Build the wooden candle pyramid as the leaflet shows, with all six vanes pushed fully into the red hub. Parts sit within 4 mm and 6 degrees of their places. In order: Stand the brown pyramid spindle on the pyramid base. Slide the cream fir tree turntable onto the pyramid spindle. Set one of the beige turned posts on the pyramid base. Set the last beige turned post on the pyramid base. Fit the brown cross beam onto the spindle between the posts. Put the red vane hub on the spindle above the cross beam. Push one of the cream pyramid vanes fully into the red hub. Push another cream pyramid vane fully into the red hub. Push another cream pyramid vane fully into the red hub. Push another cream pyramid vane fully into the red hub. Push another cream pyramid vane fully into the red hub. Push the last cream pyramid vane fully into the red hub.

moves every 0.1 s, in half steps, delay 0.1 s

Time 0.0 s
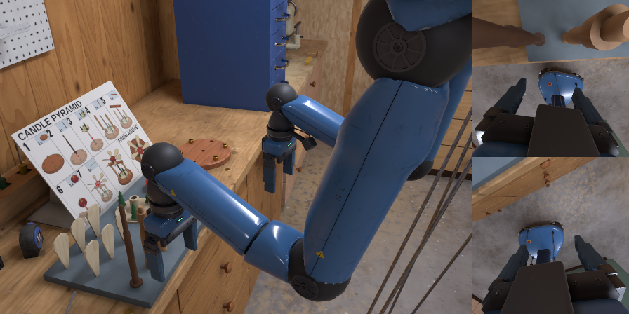C530 R524654487500600500554500584094e593619453 L465654412500600500554500584094e528617369

hold
R500494500 L500494500
R500480500e500482500 L500480500e500482500
R500466500e500464500 L500466500e500464500
R500464500e501460498 L500464500e501460498
R501474498e501472498 L501474498e501472498
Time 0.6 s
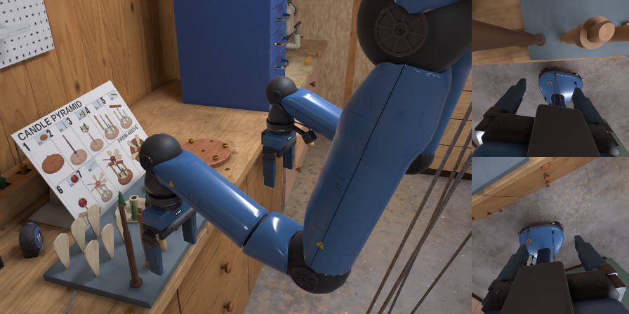C530 R524648487500600500554500584094e593613453 L465648412500600500554500584094e528612369

hold
R500498500
hold
hold
hold
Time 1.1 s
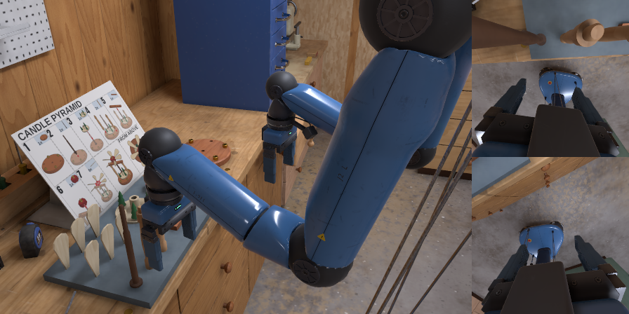C530 R524646487500600500554500584094e593612453 L465646412500600500554500584094e528610369

L495486501501494505500
L489474503503488511500
L482462503505482515500
L476454505506476517500
L474452505505474519500
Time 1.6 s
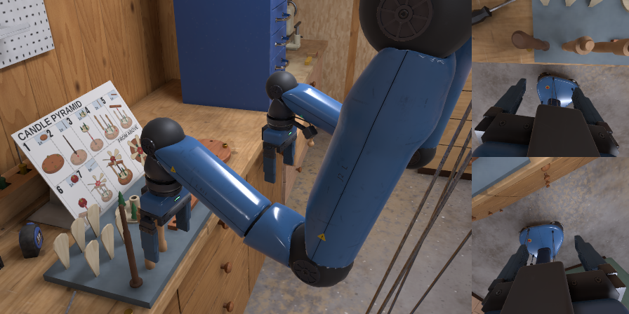C530 R524646487500600500554500584094e593612453 L461640413491600502544502590094e528610369

L472452504505476519500
L472450504507476520500
L475450504506474522500
L475450504504474521500
L475450504505476519500
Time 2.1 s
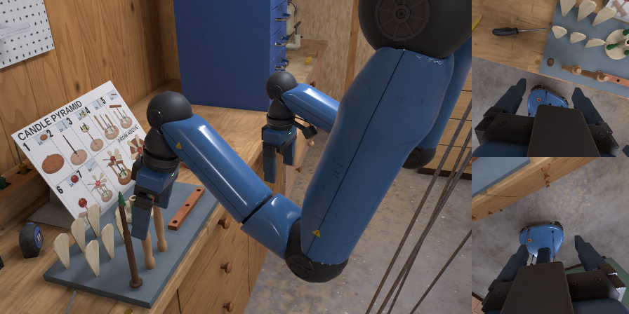C530 R524646487500600500554500584094e593612453 L453625414470595502518504598094e526609371

L475450504507476520500
L475452504507476520500
L480460502504482516500
L486472501503488511500
L493486500501492505500
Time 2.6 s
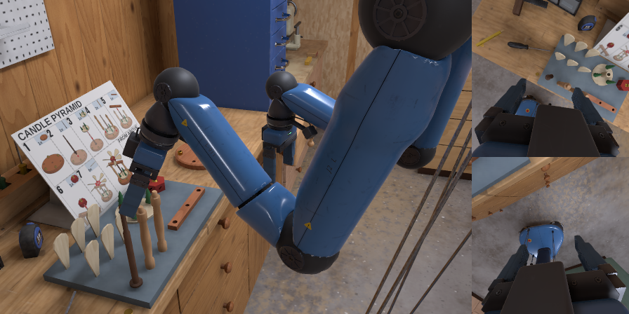C530 R524646487500600500554500584094e593612453 L447614415455589500499500600094e524608374

hold
hold
L501500498
L499500497
L500500496 B501499500
L500500493 B501498499
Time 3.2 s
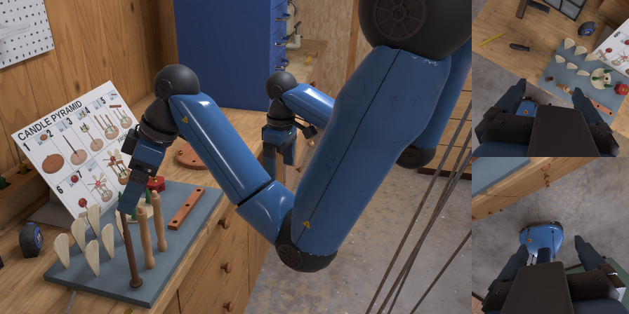C530 R524646487500600500554500584094e593612453 L447613414454589499498500600094e524608374

L500500493 B501497499
L501500491 B502497499
L500498488 B503496498
L497498485 B503495498
L498500483500498500500 B503494498
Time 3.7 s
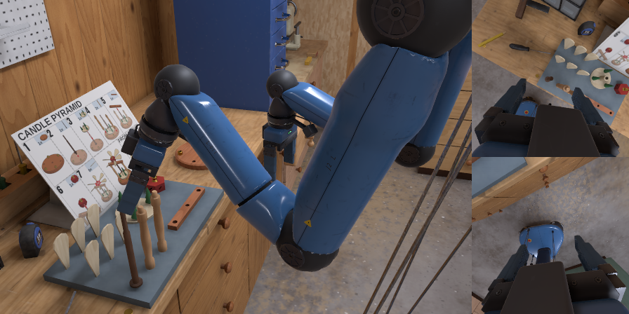C530 R525646490500600500554500584094e593612456 L447613414454589499498500600094e524609376

L499500481 B503494498
L498500480 B504493497
L497500477 B504493497
L498498476500498500500 B504492497
L497498473 B505491497
